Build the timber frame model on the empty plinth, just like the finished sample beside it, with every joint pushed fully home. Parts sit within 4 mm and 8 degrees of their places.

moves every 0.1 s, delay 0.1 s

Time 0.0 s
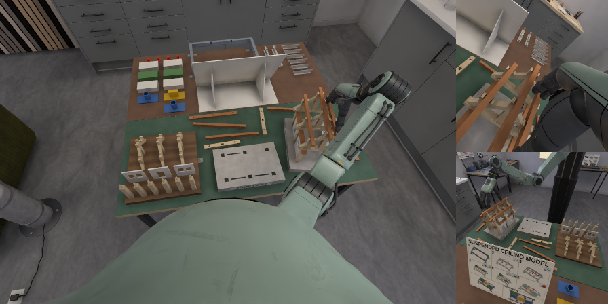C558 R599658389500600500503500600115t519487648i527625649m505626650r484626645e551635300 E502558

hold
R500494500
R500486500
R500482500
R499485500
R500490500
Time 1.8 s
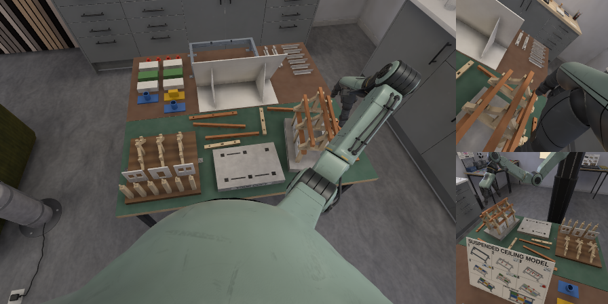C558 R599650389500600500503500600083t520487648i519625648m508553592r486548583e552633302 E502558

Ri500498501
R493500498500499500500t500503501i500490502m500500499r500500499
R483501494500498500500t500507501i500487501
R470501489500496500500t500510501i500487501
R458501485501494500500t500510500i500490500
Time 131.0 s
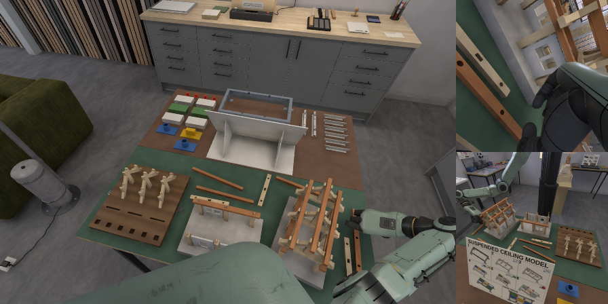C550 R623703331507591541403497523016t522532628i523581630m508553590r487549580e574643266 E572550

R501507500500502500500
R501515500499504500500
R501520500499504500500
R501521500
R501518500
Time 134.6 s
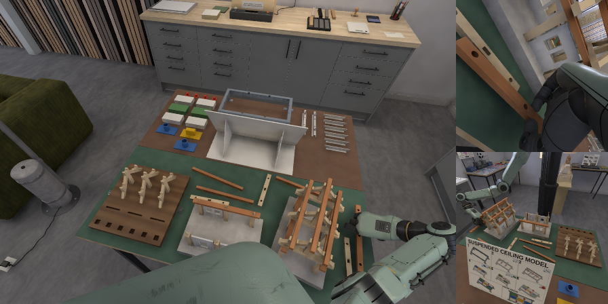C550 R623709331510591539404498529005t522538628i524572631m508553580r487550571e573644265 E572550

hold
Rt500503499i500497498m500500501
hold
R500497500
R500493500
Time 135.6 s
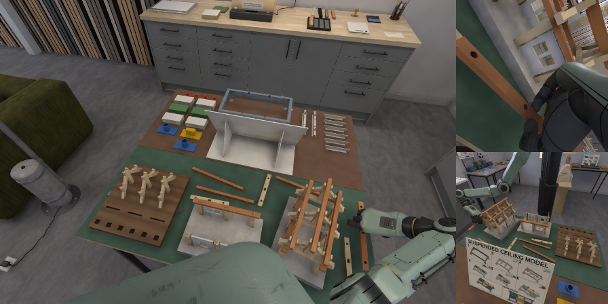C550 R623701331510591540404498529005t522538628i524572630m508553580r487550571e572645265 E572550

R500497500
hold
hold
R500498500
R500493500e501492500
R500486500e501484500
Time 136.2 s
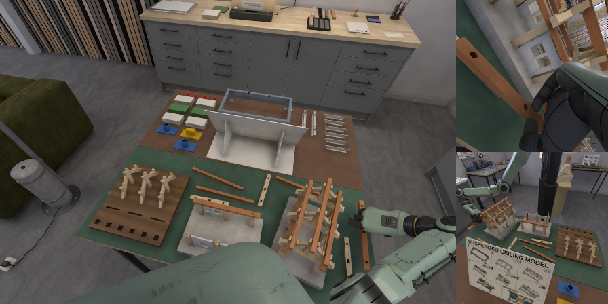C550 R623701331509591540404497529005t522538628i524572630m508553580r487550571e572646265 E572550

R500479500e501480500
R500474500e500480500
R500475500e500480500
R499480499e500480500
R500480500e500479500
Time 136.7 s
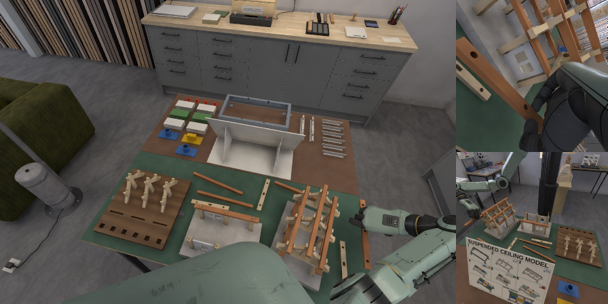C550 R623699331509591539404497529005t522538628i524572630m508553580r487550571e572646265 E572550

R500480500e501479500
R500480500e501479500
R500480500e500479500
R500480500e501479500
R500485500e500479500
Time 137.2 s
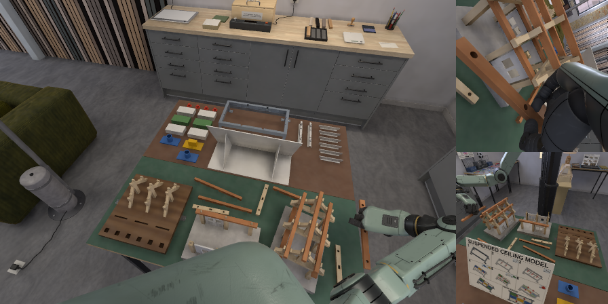C550 R623699331509591540404497529005t522538628i524572630m508553580r487550571e573645265 E572550

R500492500e500485500
R500497500
hold
hold
hold
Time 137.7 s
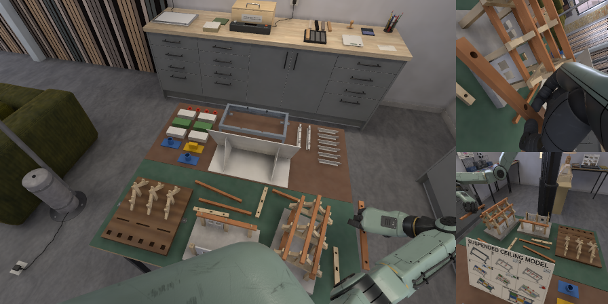C550 R623701331509591540404497529005t522538628i524572630m508553580r487550571e573645265 E572550

R499488499
R499475499501500500500
R500464499503503499500
R499457499505506497500t501504499i501496499
R498452499506507496500m500500499r500500499
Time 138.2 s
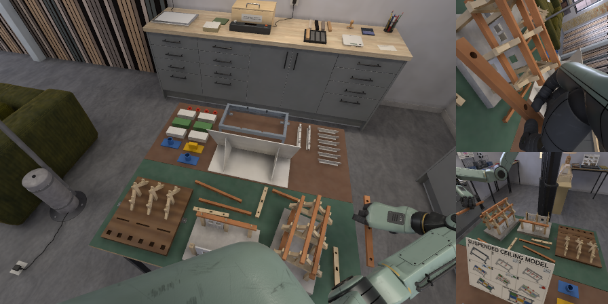C550 R623686331514589543406499533005t522539628i524572630m508553580r487550571e570647263 E572550

R498449499508509495500t501505499i501495498m500501497r500501498
R494449500509511495500t501505498
R489452501508512496500t501506498i501494497m500501497r500501498
R478463503506514498500
R465478506504516501500
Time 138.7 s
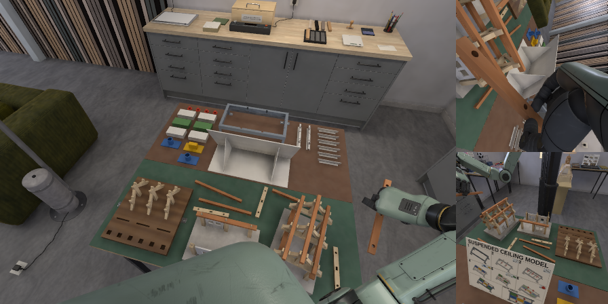C550 R618660332532581549415501553005t522539629i524571631m508554576r487551568e562654259 E572550

R455494508502517503500
R449506509501516504500
R447513509500516505500
R448515508499516505500
R448515505499516505500
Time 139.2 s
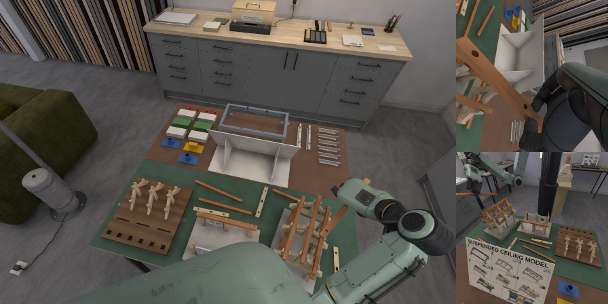C550 R589663336540584536440495580005t522539629i524571631m508554576r487551568e537665252 E572550

R448515503500516505500
R447515501500515505500
R447514498500515505500
R449514494499514505500
R452513492499513505500
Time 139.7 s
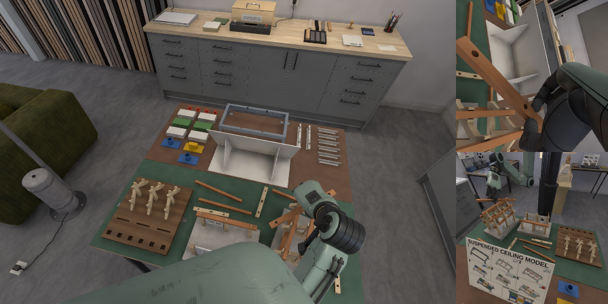C550 R563671334541588523464493593005t522539629i524571631m508554576r487551568e515669236 E572550

R455512490500512504500
R458511488500511504500
R461510487500511504500
R464509487499510504500
R467509487499508503500
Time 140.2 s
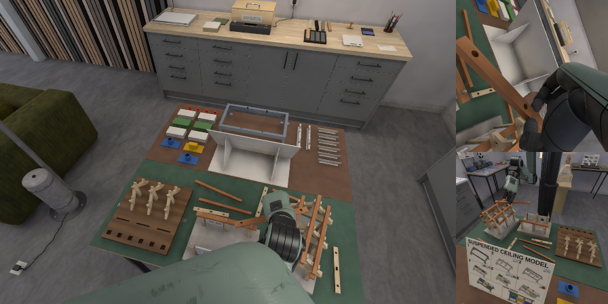C550 R540677327539591513486492599005t522539629i524571631m508554576r487551568e510668218 E572550

R469509487500508503500
R469508487500508504500
R469507487499508503500
R470507487499508503500
R470509487499508503500
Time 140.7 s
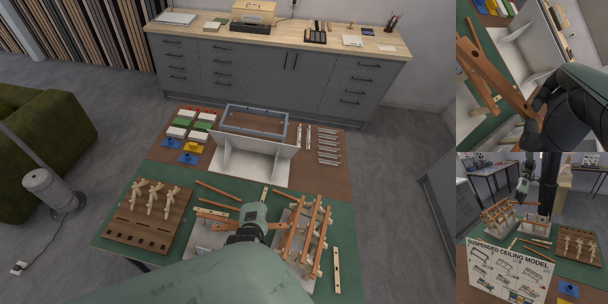C550 R521682318536593505504493600005t522539629i524571631m508554576r487551568e518666209 E572550

R470509487499508503500
R470509487499508503500
R470514486499508504500
R468523486499508504500
R470530488498508503500
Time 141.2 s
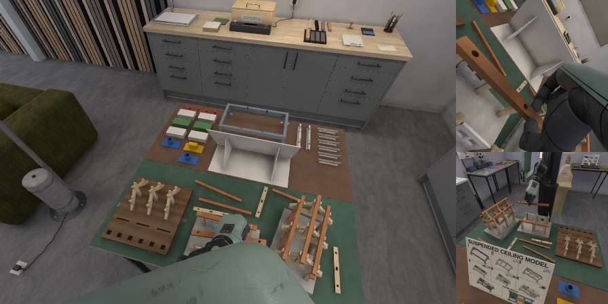C550 R503691310531595500520494598005t522539629i524571631m508554576r487551568e528666212 E572550

R480534492498506502500
R489534496499503502500
R496526498
R499515499
R500506499t501505498r500501499
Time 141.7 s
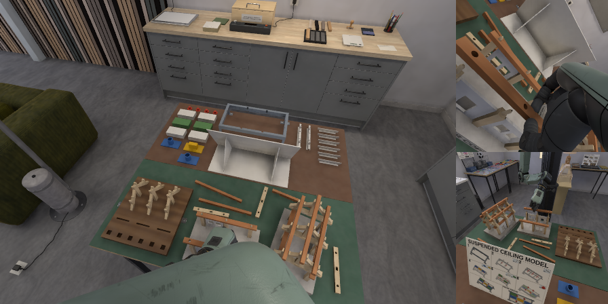C550 R499705309530595497525495597005t522539629i524571631m508554576r487551568e530666213 E572550

R500502500t500503499i500496498
Rt500502499i500497498m500500501r500499501
Rm500499503r500498503
R500499499
R500500497499500499500m500499503r500499502
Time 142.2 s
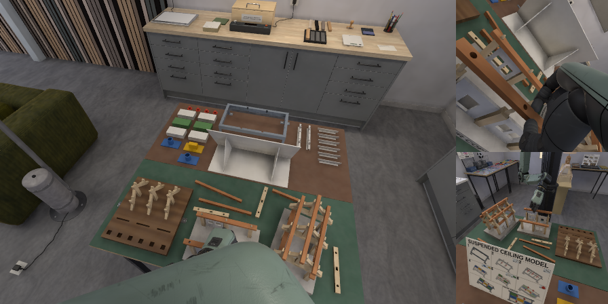C550 R499705308529596497524495597005t522538629i524571630m508553579r487550570e531665213 E572550

R499501496498501498500
R499502497
R499503499499500499500
R500503501499500499500
R501503502
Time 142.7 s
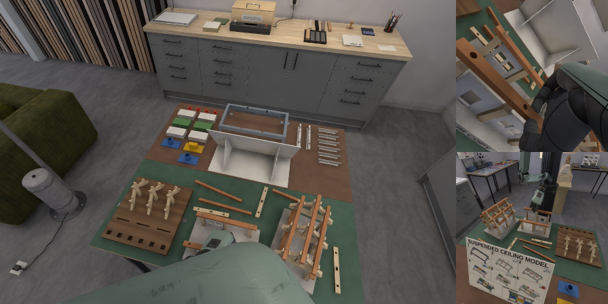C550 R499706307532595495525497597005t522538629i524571630m508553580r487550571e530666214 E572550

R501504502
R500504502
R500506501
R500508500
R500510499
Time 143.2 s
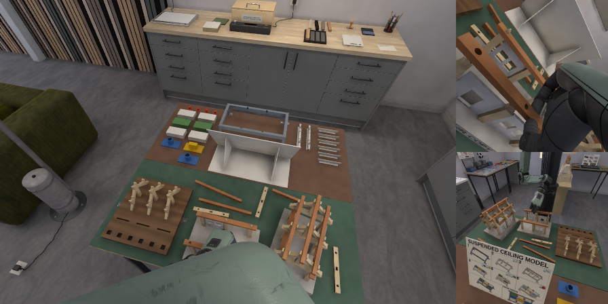C550 R499709308532595494525497597005t522538628i524571630m508553580r487550571e530666214 E572550

R500511499r500500501
R500509500i501496499
R500506500t501504499m500501499r500501499
R500503500t500503500i500498500
Rt500502500i500499500
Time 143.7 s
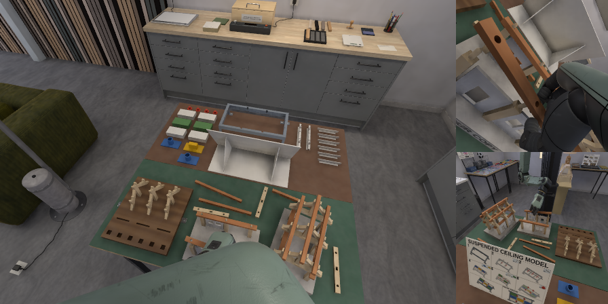C550 R499713308532595494525497597001t522541628i525569630m508554579r487551570e530666214 E572550

Rm500500501r500500501
Rt500502499i500499500
Rt500501500m500499501r500499501
Rt500496501i499505501m500500502r500499503
Rt500488501i498513501m500500503r500499506
Rt500485500i498516500m500497506r500499507
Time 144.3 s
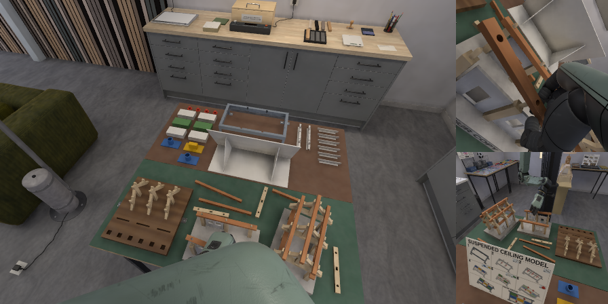C550 R499713308532595494525497597003t522540628i524571630m508553581r487550573e530666214 E572550

Rt500489500i499513499m500498506r500499505
Ri499506500m500501506
Rm500502503
hold
hold
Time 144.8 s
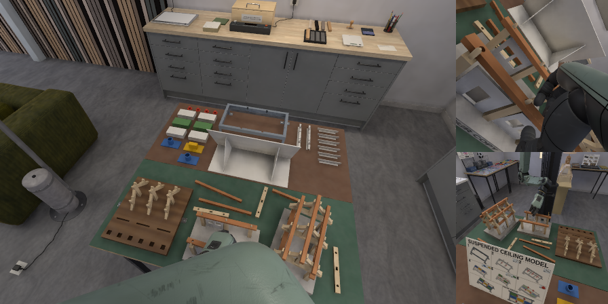C550 R499713308532595494525497597024t522527629i522587631m508553589r487548579e530666214 E572550

hold
R500494500
R500487500
R500482500
R500481500
R500484500
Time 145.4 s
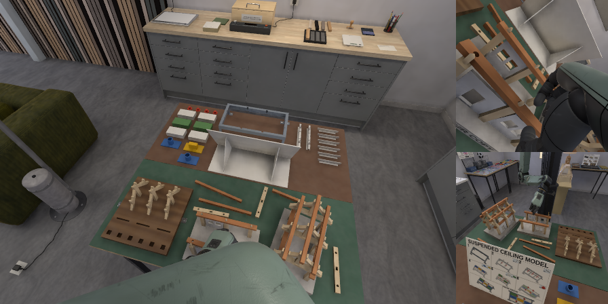C550 R499706308532595495525497597024t522526629i522587631m508553589r487548579e530666214 E572550

R500489500
R500495500
hold
hold
hold
Rt500498504i500504506m500500505
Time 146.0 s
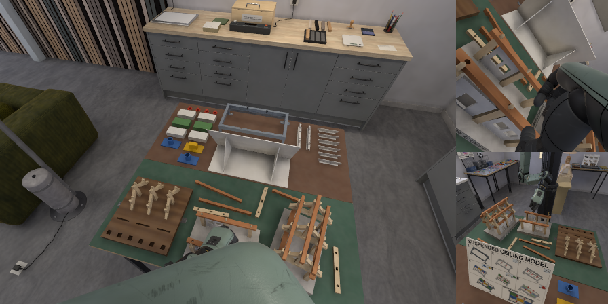C550 R499703308532595495525497597024t522526629i522587631m508553589r487548579e529666215 E572550

Rt500488515i501516516m499503524
Rt500474519i505529518m498527549
Rt499467513i507530510m500564551
Rt499474503i506516502m502565530
Rt498487499i504507499
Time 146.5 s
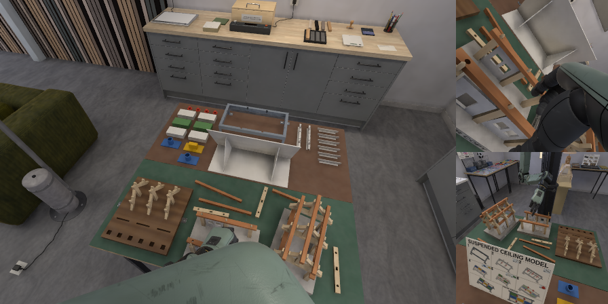C550 R499703308532595494525497597111t521489648i529621650m508617650r487548579e529666215 E572550

Rt498496499m501516500
hold
Rt499502501i501499500m500498500
R498497501501501503500t500505501i500495500m500492499
R496494503501502508500t500509501i500493500m500490500
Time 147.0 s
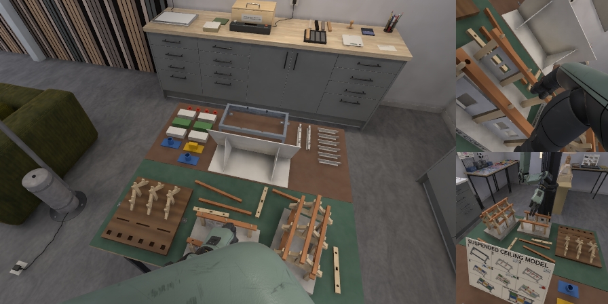C550 R498703308530595495526497597111t520489648i530618651m508621650r487548579e529666215 E572550

R494490506502503512500t500511501i500494499m500490500
R493487507503504515500t500509500m500490500
R493488506502504515500t500506499i501495499m500489500
R494490506502503513500t500504498i500493499m500489500
R495493505502502509500t500507500i500490500m500489500
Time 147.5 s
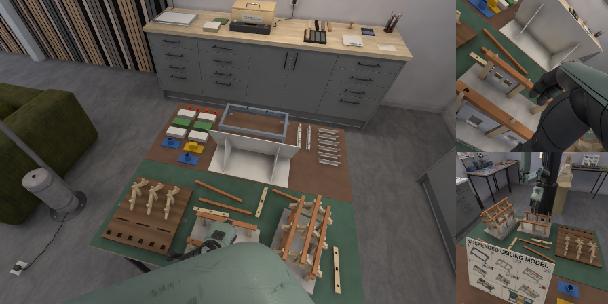C550 R494697312505600497532501595083t520503649i531607650m508603650r487548579e526666212 E572550

R497496502501501505500t500509500i500490500m500490500
Rt500510500i500490500m500490500
R500500500500500501500t500510500i500490500m500489500
R500500500t500510500i500489500m500489500
Rt500510500i500489500m500495500
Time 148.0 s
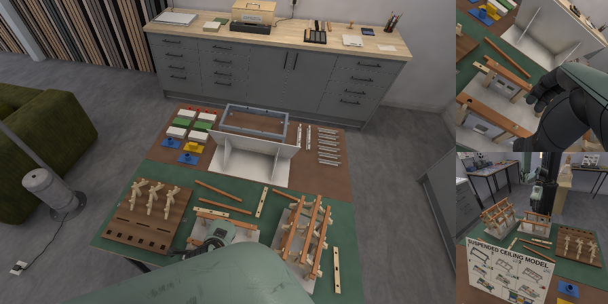C550 R493696312500600498533502594048t520519649i531589650m508584650r487548579e526666212 E572550

Rt500510500m500495500
Rt500510500i500495500
Rt500500499i500498500m500498500
Rt500504499i500495499m500496499r500500499
Rt500502500i500498500m500499500r500500501
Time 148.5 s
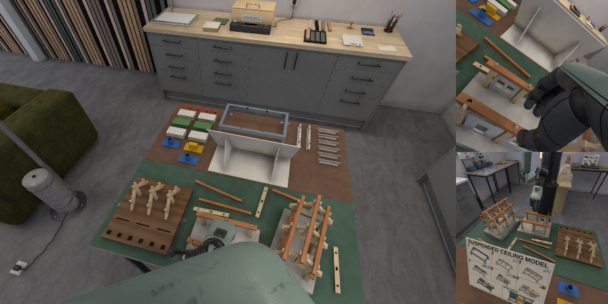C550 R493696312500600498533502594034t520527648i530581650m508580650r487548579e526666212 E572550

Rt500503500r500500501
Rt500499500
Rt499500500
R500506500501500500500
R500514501501500499500t500504499i500498499m500498499r500500499
R501519501501500499500t501508499i500496499m500497499r500500496
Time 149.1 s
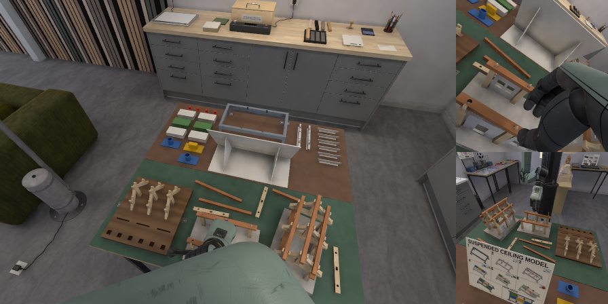C550 R493698312500600498533502594031t519530648i531580650m508580650r487548580e527666211 E572550

R500522500501500499500t501509499i500495499m500496499
R500520500r500500496
R500515500t499495501i500504501m500503501r500500503
R500511500
R500508500
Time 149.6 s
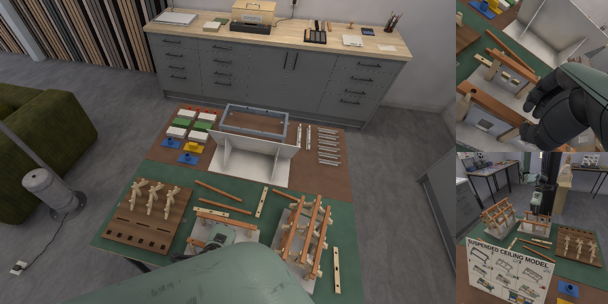C550 R493708313501600499533500594024t520535648i531578650m508578649r487548578e528665209 E572550

R500504500
Rm500501500
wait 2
Rt500501500i500499500m500499500
Rt500504500i500495500m500495500
hold
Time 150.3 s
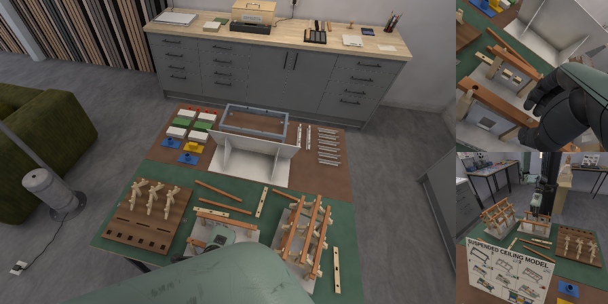C550 R493710313501600499533500594027t519533648i531579650m508579650r487548580e528665209 E572550

Rt500504500i500495500m500495500
Rt500504500i500495500m500495500
Rt500499500i500495500m500495500
Rt500498500i500494500m500495500
Ri500494500m500495500
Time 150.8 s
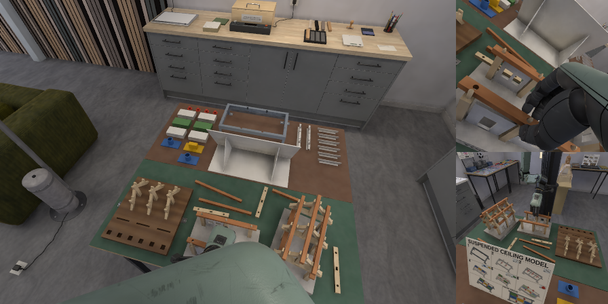C550 R493710313501600499533500594017t519535649i531571650m508571650r487548580e528665209 E572550

Ri500494500m500494500
Rt500503500i500499500m500499500
Rt501508499i500499499m500499499r500500499
Rt501512497i499497498m500498498r500500496
Rt501512497i499495498m500496497
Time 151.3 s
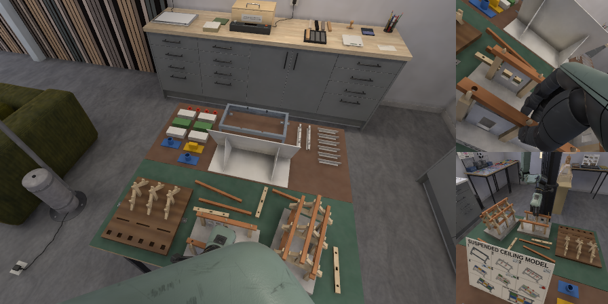C550 R493710313501600499533500594015t520535649i531568650m508569650r487548579e528665209 E572550

R500497500r500500496
R500493500t501510498i499494498m499495498r500500497
R500490500r500500497
R500490500r500501497
R500490500
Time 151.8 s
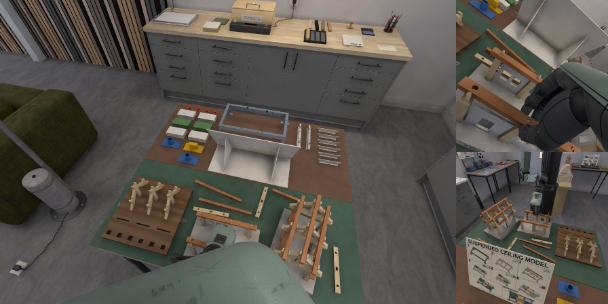C550 R493706313501600500533500594014t520536649i531568650m508569650r487549573e528665209 E572550

R500489500r500501497
R500490500
R500491500r500501497
R500494500
R500498500
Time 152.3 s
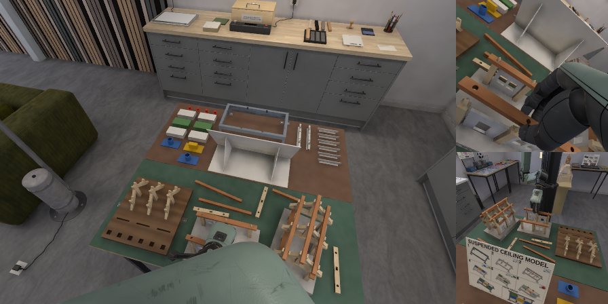C550 R493701313501600500533500594014t520535649i531568650m508569650r487550568e527665210 E572550

Rr499501499
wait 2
R500501498500499500500
R499501497500498500500
R499502496500497501500
R499503496500496501500
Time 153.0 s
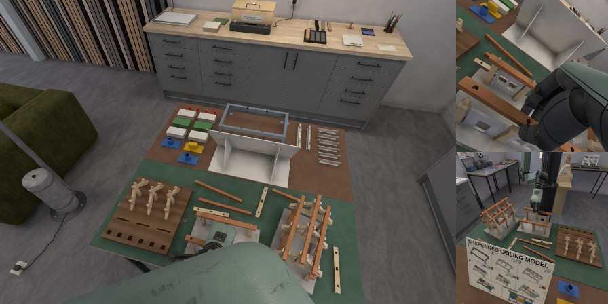C550 R493701312501600499531500595014t520535649i531568650m508569650r486551567e528665209 E572550

R499503498500496500500
R499503499
R500504500500499501500
R500504501
R501504501500500500500
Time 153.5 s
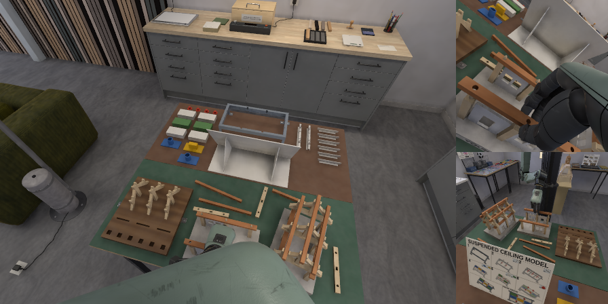C550 R492704311500600499526501596014t520535649i531568650m508569650r486551567e529664207 E572550

R501504501
R500506501
R500508500
R500509500
R500510500
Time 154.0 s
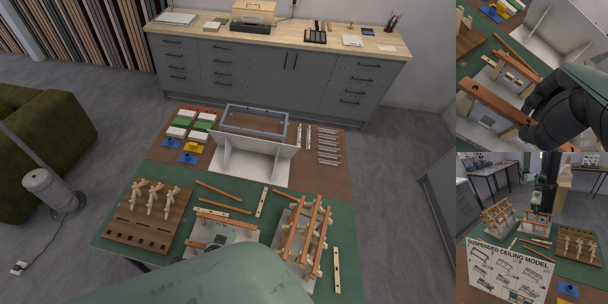C550 R492707311500600499526501596014t520535649i531568650m508569650r486551567e529664206 E572550

R500508500
R500505500
R500502500
hold
hold
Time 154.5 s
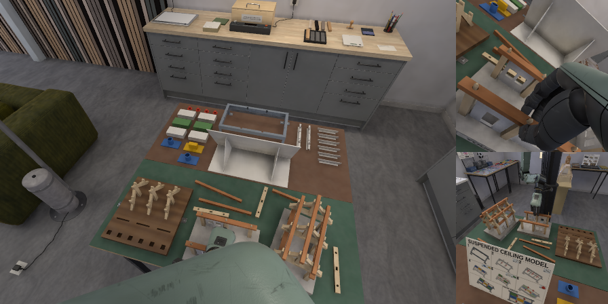C550 R492710311500600500526500596015t519534649i531568650m508569650r486551567e529664206 E572550

Rt500506499i499497499m500498499
Rt500501500i500499500m500499500
Rt500499500i500501500m500501500
hold
Ri500501500m500501500
Rt500499500i500501500m500502500
Rt500496500i500505500m500504500
Rt500493500i500510500m500510500r500498505
Rt500496500i500510500r501497508
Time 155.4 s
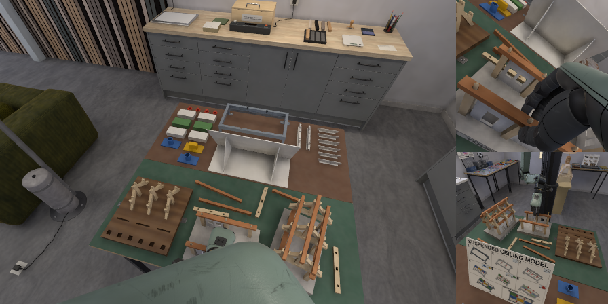C550 R492710311500600499526501596026t519530649i531574650m508575650r486551568e529664206 E572550

R500500500t500500499r501498509
Rt500503500r500499507
Rt500503500r500500504
R500498500r500500502
R500493500
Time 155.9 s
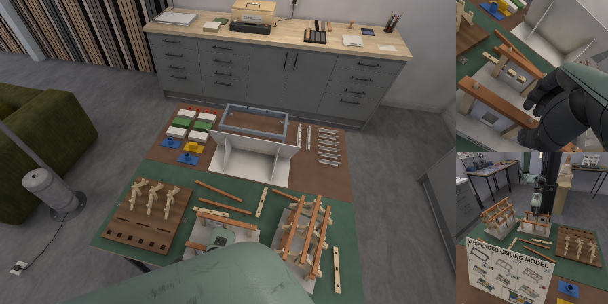C550 R492710311500600499526501596030t519531649i531581650m508580650r487548579e529664206 E572550

R500489500t500501500
R500489500
R500492500
R500496500
hold
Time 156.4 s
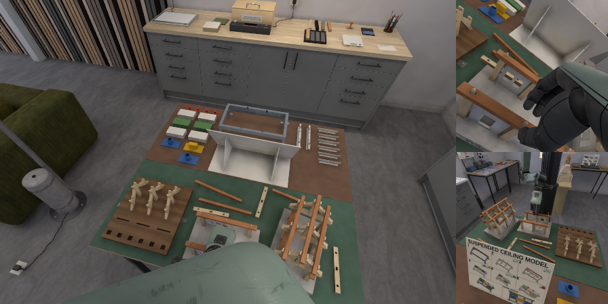C550 R492705311500600499526501596029t519532649i531581650m508580650r487548579e529664207 E572550

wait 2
Rt500497501i499504501m500498498
Rt500485502i497518503m499484487
Rt500470501i497533501m499477468
Rt501466499i494533498m500477451
Rt500471496i493524495m501491460
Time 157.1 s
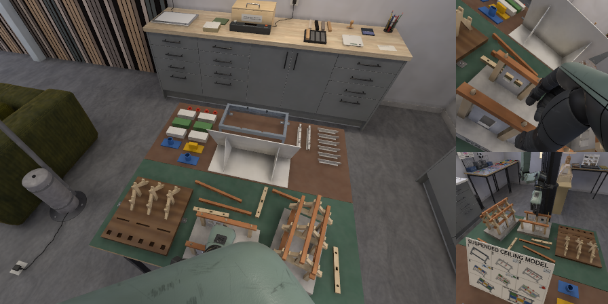C550 R492705311500600499526501596055t519509651i528608653m506558624r487548579e529664207 E572550

Ri493512496m501498481
Rm500499493
Rm500499495
Rt500499500i499500500m500500496
R500496500t500509502i499490502
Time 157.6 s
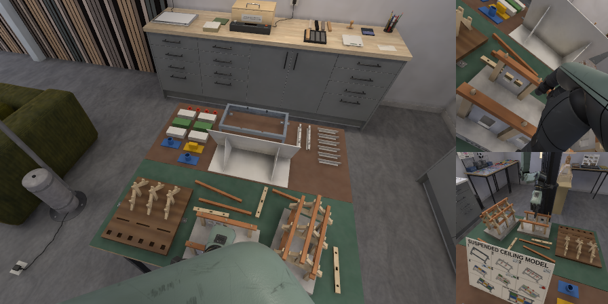C550 R492705311500600499526501596082t519487647i520625648m508552590r487548579e529664207 E572550

R500490500t500513502i499486502
R500484500t500515501i500486501
R500480500t500511500i500489500
R500482500t500510500i500490499
R500487500t500508498i500490493
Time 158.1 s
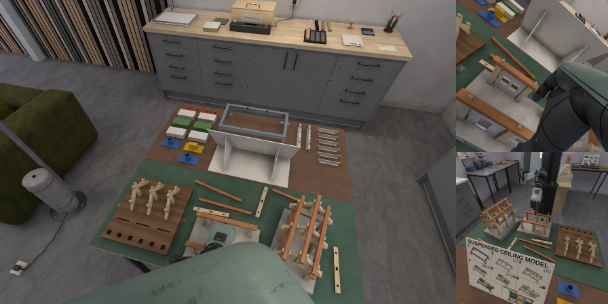C550 R492698311500600500526500596055t519505649i519606650m508552590r487548579e528665208 E572550

R499493501t500509492i501490488
R499497501t501511484i502491484
Rt502510483i502492488
Rt502508489i502491494
Rt501508495i501491498
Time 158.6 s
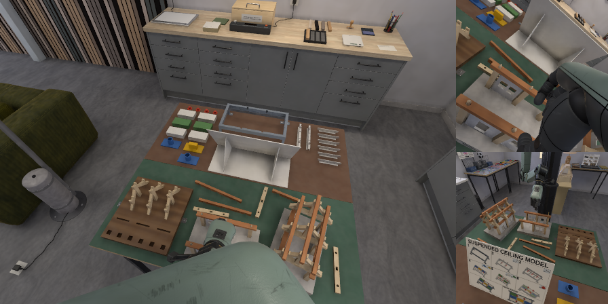C550 R492695311500600499526501596029t521522632i522589631m508552590r487548579e527665209 E572550

R501500500t501509498i501494499 B498500501
Rt500498500i500499499 B491500501
Rt500498499i500498499m500500498r500500498 B483500500
Rt500499500i500499501m500501500r500500501 B483500500
Rt500504500i500499501m500500501r500500501
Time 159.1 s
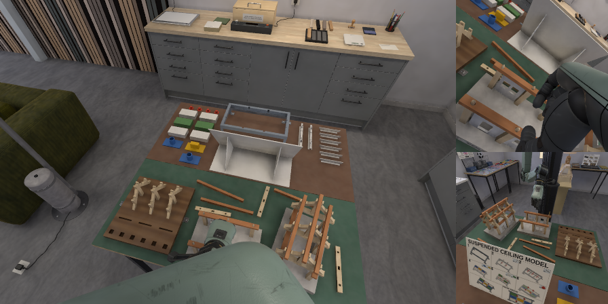C550 R492695311500600499526501596022t522526629i523581630m508552589r487548578e526665209 E572550

Rt500504500m500500501
Rt500501499i500499499
Rt501502499i501496499m500500498r500500499
Rt500502500i500499500m500500499r500500501
Ri500499500r500500499
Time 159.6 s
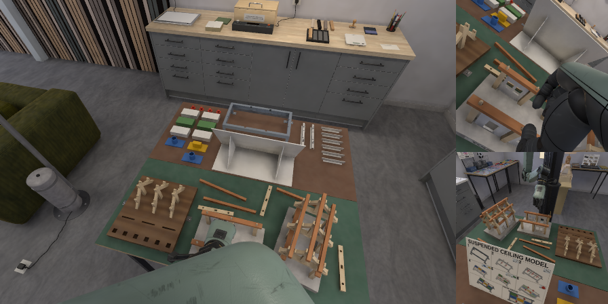C550 R492695311500600499526501596016t522531628i523579630m508552589r487548579e525665209 E572550

Ri500502500m500500501r500500501
hold
hold
hold
R504491502500499499500
